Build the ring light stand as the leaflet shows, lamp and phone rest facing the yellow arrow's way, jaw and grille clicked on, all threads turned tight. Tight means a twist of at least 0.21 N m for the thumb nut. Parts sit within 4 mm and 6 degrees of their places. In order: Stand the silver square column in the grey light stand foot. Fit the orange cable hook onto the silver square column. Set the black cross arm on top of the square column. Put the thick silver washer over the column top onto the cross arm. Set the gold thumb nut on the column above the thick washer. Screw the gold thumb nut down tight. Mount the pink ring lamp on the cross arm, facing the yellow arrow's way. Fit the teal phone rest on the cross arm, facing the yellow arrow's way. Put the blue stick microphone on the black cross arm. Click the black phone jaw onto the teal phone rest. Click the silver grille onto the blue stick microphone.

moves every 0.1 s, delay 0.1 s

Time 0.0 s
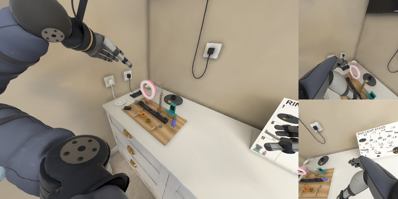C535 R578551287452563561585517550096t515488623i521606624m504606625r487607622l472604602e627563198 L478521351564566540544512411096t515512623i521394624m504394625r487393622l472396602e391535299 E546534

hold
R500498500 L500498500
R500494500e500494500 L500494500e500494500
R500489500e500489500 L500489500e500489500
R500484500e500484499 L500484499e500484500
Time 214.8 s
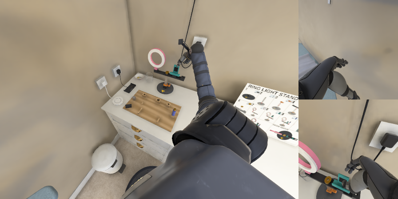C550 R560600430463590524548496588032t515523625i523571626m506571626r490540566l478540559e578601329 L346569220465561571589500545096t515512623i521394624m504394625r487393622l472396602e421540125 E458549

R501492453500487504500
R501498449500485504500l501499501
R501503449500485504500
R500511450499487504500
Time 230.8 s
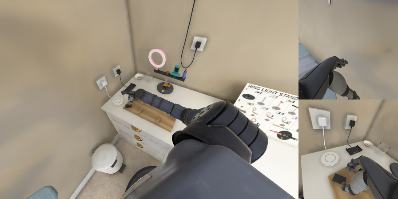C550 R463657381463593494485500599040t515519624i523574625m507575625r490540566l479540559e557618321 L346568220465561571589500545096t515512623i521394624m504394625r487393622l472396602e421540125 E458549

R496511499t501510498i500495499m500495499r500500498l500500499
R494516499t500503500i500498500m500498500r500501500l500499500
R492519498500499500500t500510498i500495499m500495499r500500498l500500499
R493519498t499500500i500500501m500499500r500500501l500500501
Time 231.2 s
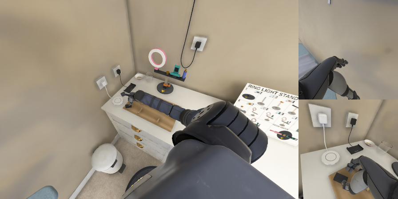C550 R462661381463593494485500599030t516526623i523571625m507572625r490540565l479539559e555619320 L346568220465561571589500545096t515512623i521394624m504394625r487393622l472396602e421540125 E458549

R494515499t500496501m500500501
R495512500m500502501
R496509500t500496501e496500500
R498505499
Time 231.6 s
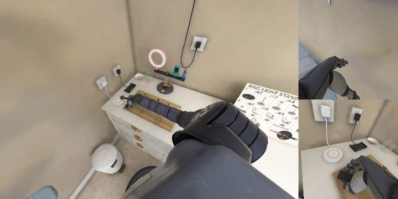C550 R459668380463593494484500599031t515525624i523571626m507571625r490540566l478539559e551621319 L346568220465561571589500545096t515512623i521394624m504394625r487393622l472396602e421540125 E458549

hold
hold
Rt500505500i500494500m500496500
Rt500506500i500493500m500495500
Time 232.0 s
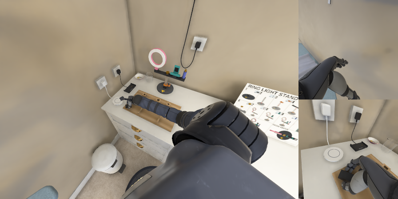C550 R458669380463593494484500599033t515523625i523571626m507572625r490540566l478539559e551621319 L346569220465561571589500545096t515512623i521394624m504394625r487393622l472396602e421540125 E458549

Rt500506500i500493500m500495500
Rt500505500i500493500m500495500
Rt500500499i500498499m500495500
Rm500495500
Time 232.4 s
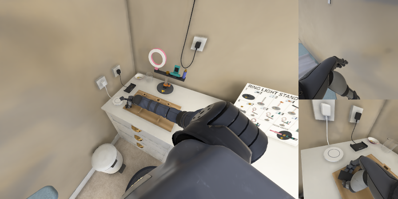C550 R458669380463593494484500599023t515527625i524564627m507566625r490540566l478539559e551621319 L346569220465561571589500545096t515512623i521394624m504394625r487393622l472396602e421540125 E458549

Rt501510498i499493498m499497499r500500499l501500499
Rt502520495i499489497m499495497r500500497l501500497
Rt503527492i498486496m499491496
R501498500r500500497l501500497
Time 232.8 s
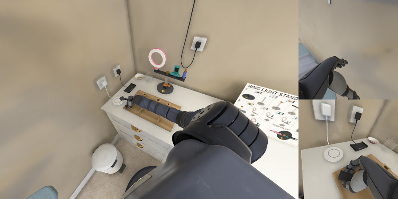C550 R458670380463593494484500599021t515527624i524563626m506565625r490540565l479539558e551621319 L346569220465561571589500545096t515512623i521394624m504394625r487393622l472396602e421540125 E458549

R501493500t503524492r500500497l500500498
R500487501l500500498
R499483501r500500497l500500498
R500485500t502517495i498489497m500493497l500501498
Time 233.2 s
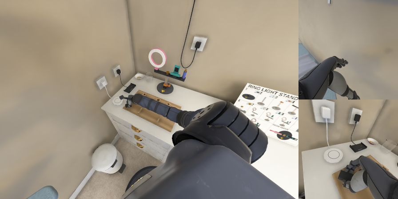C550 R459667380463593494484500599020t515529624i524564626m506565625r490540561l479539555e551620319 L346569220465561571589500545096t515512623i521394624m504394625r487393622l472396602e421540125 E458549

R500490500r500501497l500501498
Rl500501498
Rr500501498l500501498
hold
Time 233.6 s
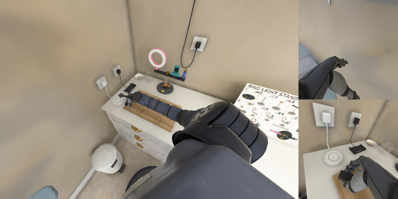C550 R458662380463593494484500599021t515528624i524564626m507565625r490541557l478541552e552619320 L346569220465561571589500545096t515512623i521394624m504394625r487393622l472396602e421540125 E458549

hold
R505495500500501500500r499501499l500501499
R511490499500502500500
R524486498500504500500
R536481497500506501500r500502499
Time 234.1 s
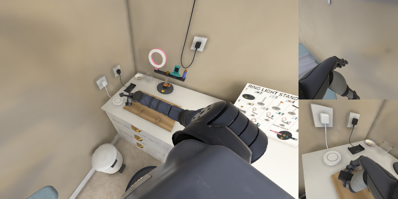C550 R461660380463593494486500599021t515528624i524564626m507565625r490542556l478542551e554619320 L346569220465561571589500545096t515512623i521394624m504394625r487393622l472396602e422540125 E458549

R543478496500507501500t502518494i499488496
R546476497500508500500t502520494i499487496m499492497r500501500e540487496
R547476499500508500500t503523492i498486495m499491496e540483497
R546475503500508500500t503524492m499490496
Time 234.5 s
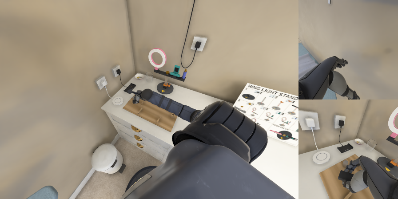C550 R479651379462592499497500600021t514528624i524563626m507565625r490543555l478542550e570616318 L346569220465561571589500545096t515512623i521394624m504394625r487393622l472396602e421540125 E458549

R545474507500508500500
R544473511499508500500
R543473516499508500500
R542473519500508500500
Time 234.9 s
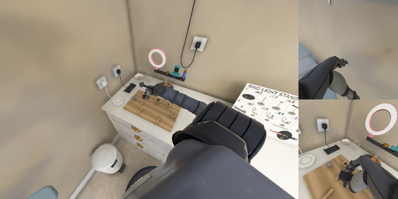C550 R499639382462592504509500600020t514528624i524563626m506565625r490543556l478542550e586607316 L346569220465561571589500545096t515512623i521394624m504394625r487393622l472396602e421540125 E458549

R541474520500508500500t503521493i498488496m500492497e523477500
R540473520500508500500t503517495i498490497m500494498
R541473521500508500500
R541473521500508500500t503519495i498489497m499493498
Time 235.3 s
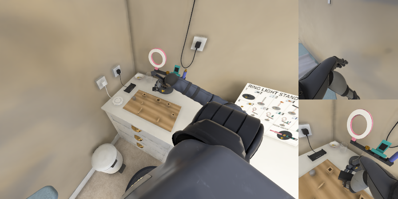C550 R515628389462592508520500598020t514528624i524563626m506565625r490543556l478542550e596597315 L346568220465561571589500545096t515512623i521394624m504394625r487393622l472396602e421540125 E458549

R540473522500508500500t503518495i499489497m499494498
R538473523500508499500
R536474527500509499500m500493497e504487507
R533474531500509500500t502517495e502484511
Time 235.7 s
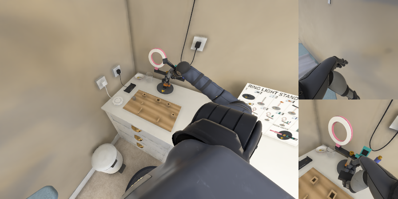C550 R535615401463592513533500594021t515528624i524564626m506565625r490543556l478542550e600592315 L346568220465561571589500545096t515512623i521394624m504394625r487393622l472396602e421540125 E458549

R530474534501508500500e500482515
R528475537501508500500e498478519
R526476539500508500500t503519494i498488496e497473521
R524477538500508500500e496470521
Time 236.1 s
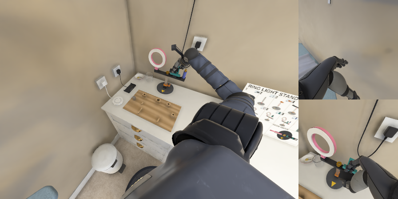C550 R549603416465592518545500589021t515528624i524563626m506565625r490543556l478542550e600584321 L346568220465561571589500545096t515512623i521394624m504394625r487393622l472396602e421540125 E458549

R520485532501507500500t503521494i497487496m499492497e497472517
R515495525501506500500t503523492i497486495m499491496e497479512
R508506514t503524492e498492505
R503511504
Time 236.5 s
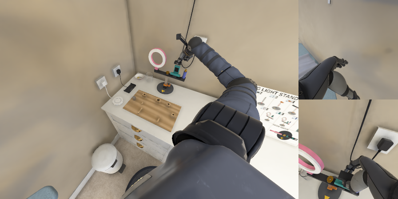C550 R559597430466592521554500584021t515528624i524563626m506565625r490543556l478542550e599572329 L346569220465561571589500545096t515512623i521394624m504394625r487393622l472396602e421540125 E458549

R500510500t503521493i499487496m500493497
Rt502517495i499489497m500494498
hold
R500499499
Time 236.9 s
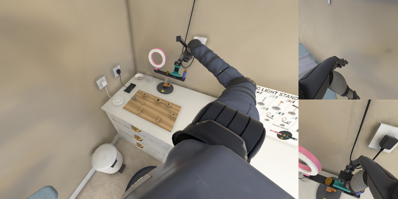C550 R559600432466592522554500584021t515528624i524563626m506565625r490543556l478542550e598573329 L346568220465561571589500545096t515512623i521394624m504394625r487393622l472396602e421540125 E458549

hold
hold
R500501500
R500503500
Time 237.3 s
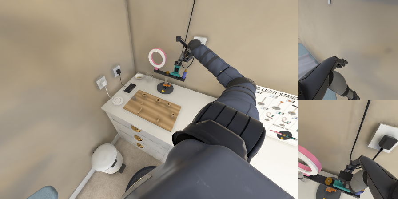C550 R559600431467592522555500584021t515528624i524563626m506565625r490543556l478542550e598573329 L346568220465561571589500545096t515512623i521394624m504394625r487393622l472396602e421540125 E458549

R500504499501501501500
R500505499
R500506499
R500505500
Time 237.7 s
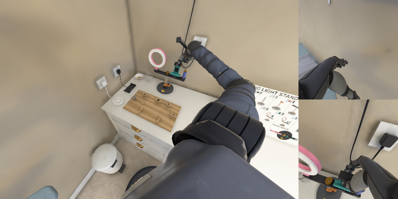C550 R559602431466591523555500583021t515528624i524563626m506565625r490543556l478542550e598575328 L346568220465561571589500545096t515512623i521394624m504394625r487393622l472396602e421540125 E458549

R499505500
R499506500
R500506500
R500505500
